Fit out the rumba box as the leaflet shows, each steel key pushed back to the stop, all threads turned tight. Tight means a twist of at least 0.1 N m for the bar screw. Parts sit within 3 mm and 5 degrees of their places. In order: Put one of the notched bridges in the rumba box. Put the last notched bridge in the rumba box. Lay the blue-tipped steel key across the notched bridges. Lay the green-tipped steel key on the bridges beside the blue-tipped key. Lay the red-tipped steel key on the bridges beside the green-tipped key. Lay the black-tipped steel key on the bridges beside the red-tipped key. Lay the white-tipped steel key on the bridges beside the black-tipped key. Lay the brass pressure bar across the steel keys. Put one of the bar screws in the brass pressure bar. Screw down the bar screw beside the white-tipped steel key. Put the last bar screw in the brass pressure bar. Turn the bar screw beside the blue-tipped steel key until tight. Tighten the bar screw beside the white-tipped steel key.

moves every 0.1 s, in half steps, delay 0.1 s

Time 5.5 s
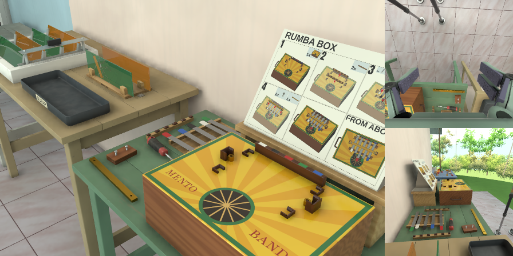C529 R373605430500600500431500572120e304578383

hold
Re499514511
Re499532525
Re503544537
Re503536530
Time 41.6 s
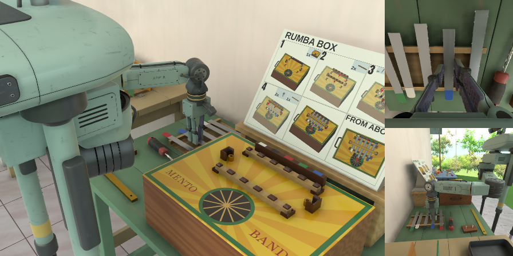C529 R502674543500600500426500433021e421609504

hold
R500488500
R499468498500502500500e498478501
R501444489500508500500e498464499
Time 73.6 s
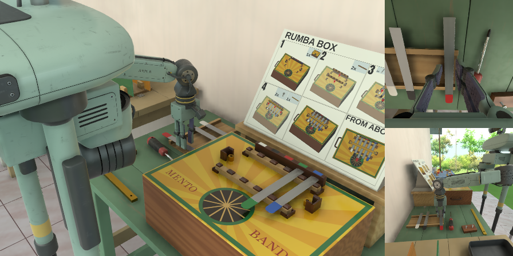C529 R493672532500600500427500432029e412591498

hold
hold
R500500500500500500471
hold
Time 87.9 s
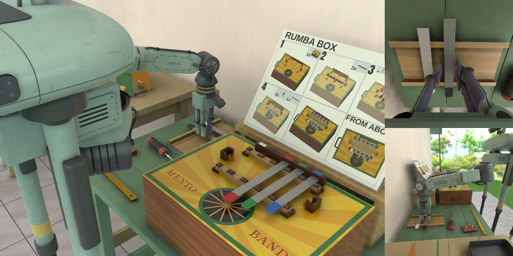C529 R510673553500600499425500434029e435592507

R500504500
hold
hold
R500500500500500500471
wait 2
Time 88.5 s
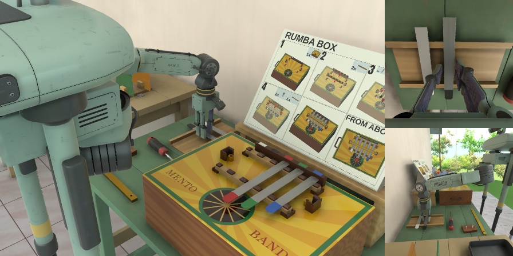C529 R510674553500600500425500434027e435593507

hold
hold
hold
hold
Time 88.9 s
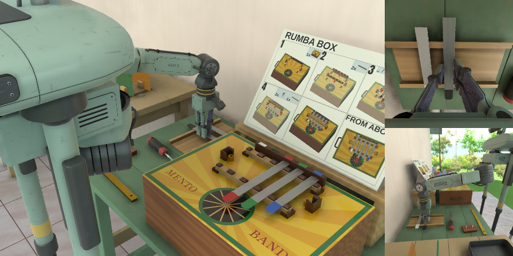C529 R510674553500600500425500434021e435593507

hold
R500488500
R500468500e499480496
R500446492500508500500e493466492
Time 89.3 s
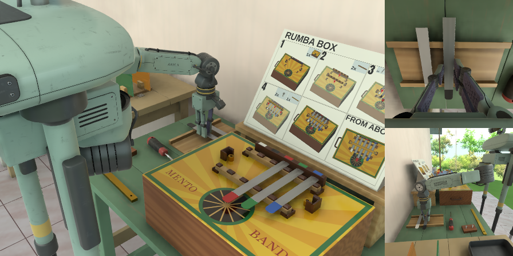C529 R510672553500600500425500434021e435592507

R498432480500520500500e486458488
R496426468500536500500
R496432459500550500500
R495442457500560500500
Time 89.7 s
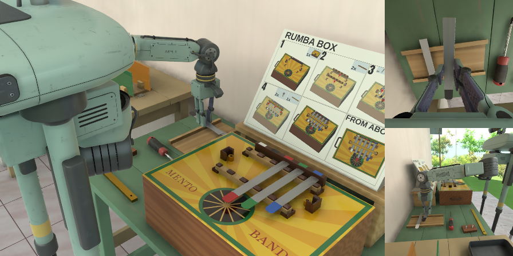C529 R510658548500600500414500449021e432584505

R496450459498564501500e482480489
R497456461498564501500e484480488
R498458459500564500500e484484490
R497462457500564500500e483490491
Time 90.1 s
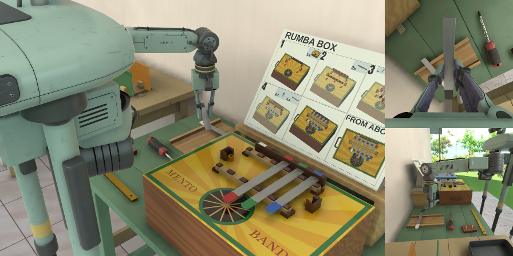C529 R509648539500600500400500493021e427580502

R495462457498564501500e483490491
R496464459498562501500e485492492
R495464457500562500500e485494492
R497466455500564500500e485496492
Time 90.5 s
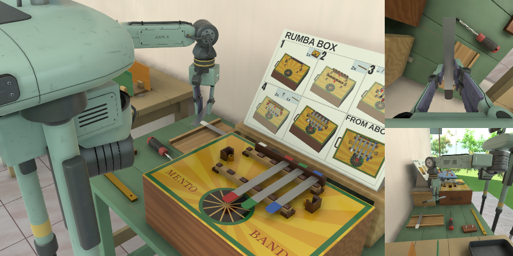C529 R508640530500600500408500539021e423577500

R497466455500564500500e488496493
R499466454498564501500e490496495
R498468452498564501500e491500497
R501470454500562500500e493502498
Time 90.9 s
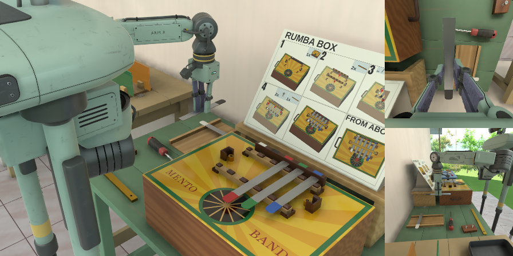C529 R508632520500600500436500577021e420576498

R503470453500562500500e496502499
R504472451498564501500e501504502
R504474451498562501500e503504503
R506476450500562500500e506506505
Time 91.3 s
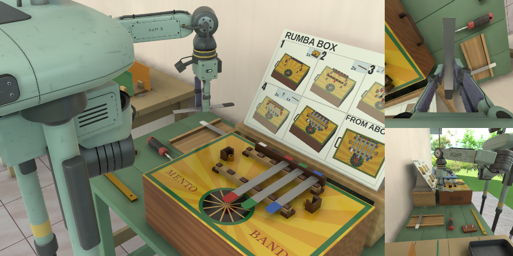C529 R508626510500600500478500598021e419577498

R510476449500564500500e511506507
R512478448500564500500e515506508
R512480448500564500500e517508509
R511482447498564501500e522510512
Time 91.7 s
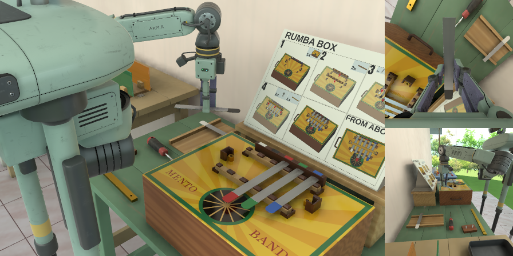C529 R510621499500600500524500597021e421578499

R515484445498564501500e527508513
R515486447500564500500e526504511
R518488449500562500500e523482501
R519488446500564500500e528480502
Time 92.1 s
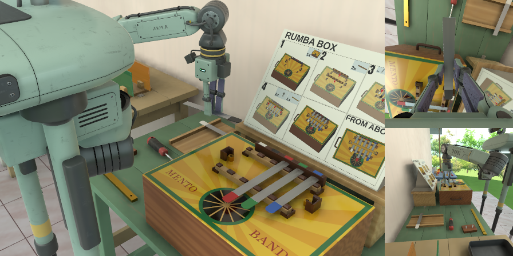C529 R513618488500600500566500575021e426579501

R520490448500564500500e534496509
R522494447498564501500e542508514
R522496449498562501500
R522496449500562500500e546508513
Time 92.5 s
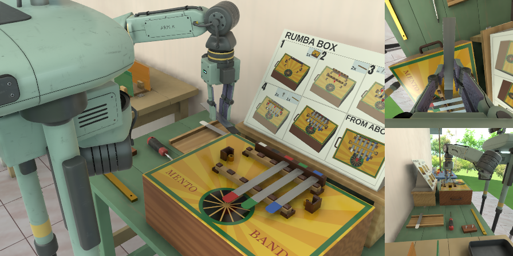C529 R518616476500600500593500536021e433577503

R524496449499562498500e538484501
R524498449500562500500e540482500
R524500449500562500500e550498506
R526504448499564498500e559514509
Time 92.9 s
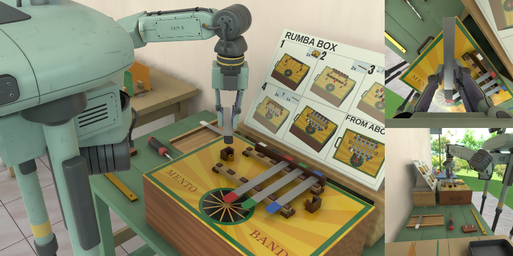C529 R523616465500600500600500491021e443576504

R524506449498564501500e562520511
R526508446500562500500e567520507
R528514441500562500500e574518503
R530526439499554498500e571518499
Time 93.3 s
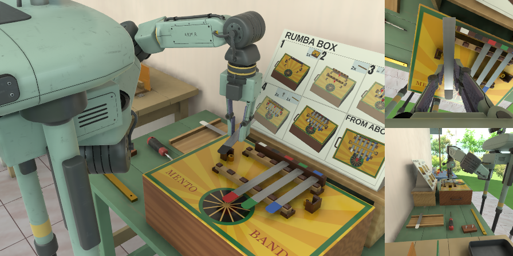C529 R528617454500600500585500447021e456579506

R528542441498542499500e564520497
R519548459498526501500
R510546478500512500500
R502534493499504498500
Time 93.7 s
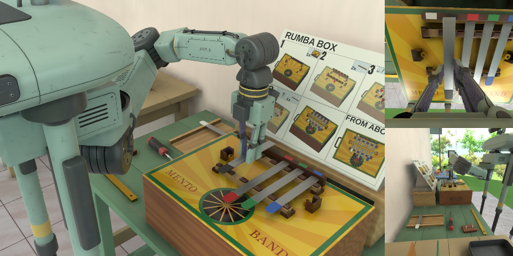C529 R533626444499600500567500426021e470583506

hold
hold
hold
hold
R500500500
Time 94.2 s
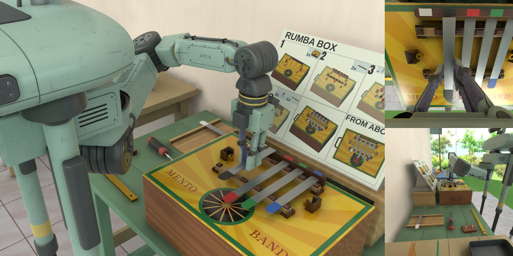C529 R533629443500600500566500425021e471586506

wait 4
R502512501
R502524501
R502526499
R500522500
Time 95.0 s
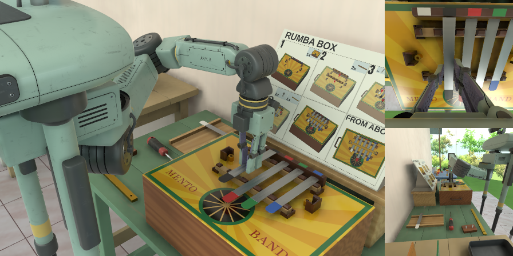C529 R534632443500600500566500425021e471587507

R503512503
R506504505
R504502505501500502500
R503502503
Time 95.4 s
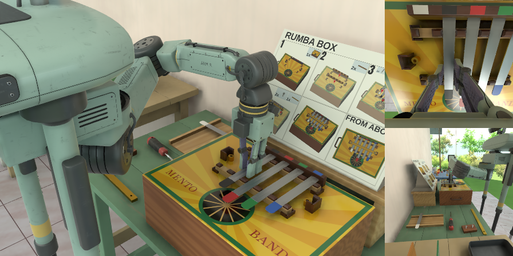C529 R534635444500600500566500425021e471589507

hold
hold
R500500500
hold
hold
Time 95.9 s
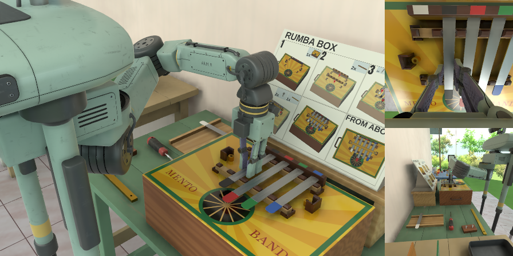C529 R534635444500600500566500425021e471589507

hold
R501500502500500500510
R501502502500500500508
hold
hold
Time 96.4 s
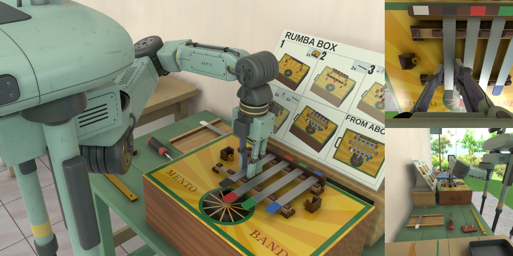C529 R534635444500600500566500425027e471589507

R500492500
R502474501
R502458508500498500500e492468494
R498446520500492500500e468440491
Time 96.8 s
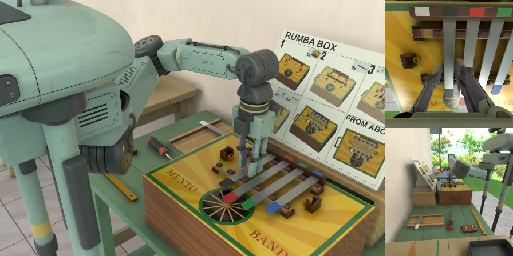C529 R534632444500600500566500425029e471588507

R492446536500480500500e452442492
R488454556500462500500e443464496
R487470567500450500500e441480499
R489480566500442500500e443480496
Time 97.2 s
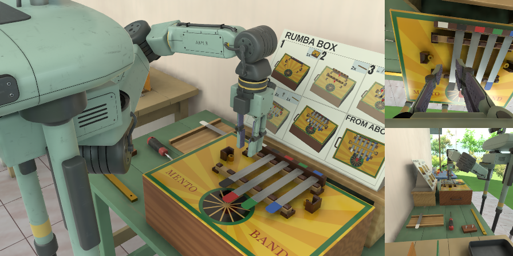C529 R533622451500600500577500436029e463578505

R489488560500438500500e448482495
R490494555501438502500e455484495
R490498555500438500500e462500499
R489500553500438500500e466500498
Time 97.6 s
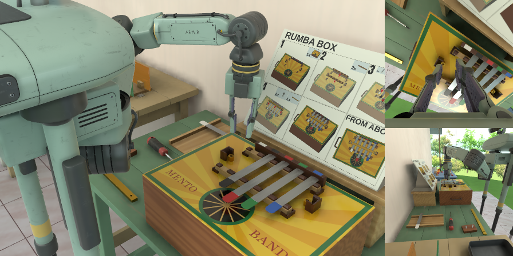C529 R531619465500600500597500476029e451575504

R490502555500436500500e465492494
R491504553502438501500e466484491
R492506555502438501500e467482489
R492508555500440500500e470488490
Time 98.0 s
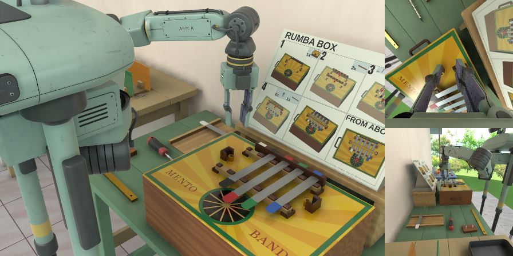C529 R528619476500600500598500522029e444573503

R491508553500438500500e472488490
R491510553502438499500e476488490
R493512552502438499500e482502497
R493514554500440500500
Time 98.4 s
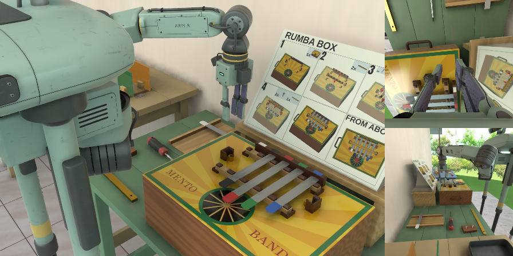C529 R526621488500600500577500563029e438571501

R493514552500440500500e489512503
R493514552500438500500e492524509
R493516552502438499500
R492518550500438500500
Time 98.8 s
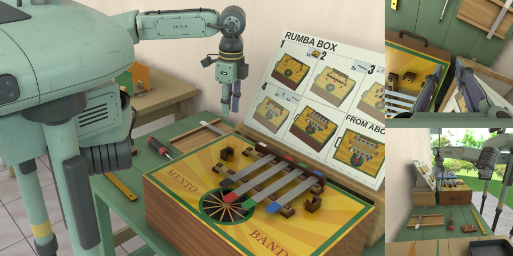C529 R525624499500600500541500591029e435574502

R492518550500438500500
R492518550502440499500e494492495
R495518552502440499500e496488495
R493518552500438500500e501504502
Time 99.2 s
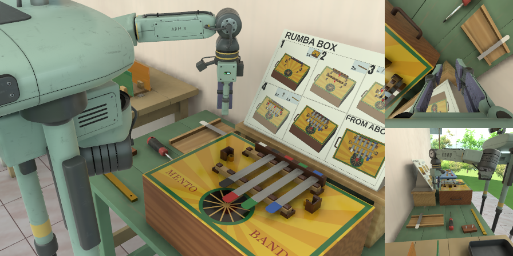C529 R523628510500600500497500600029e434575502

R493520552500436500500e501528510
R494522550500438500500
R496522549502440499500
R494522550502440501500
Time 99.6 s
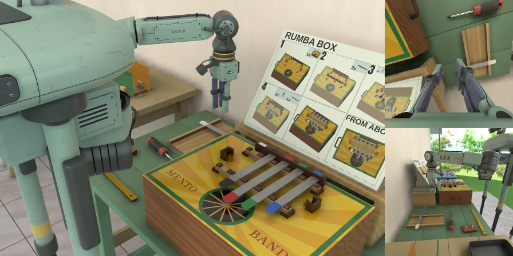C529 R522632521500600499452501588029e434578503

R494522550500438500500
R494524550500436500500e507500502
R494524550502438499500e509496502
R494524550502438499500e511500503
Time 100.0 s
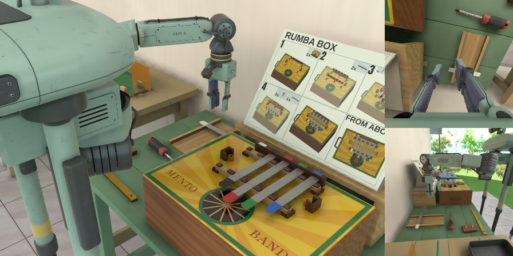C529 R521637532500600499418500557029e435579504

R494526550500438500500e512506505
R494526548500438500500e512508505
R494526548502438499500e512508505
R494528548502438499500e514510506
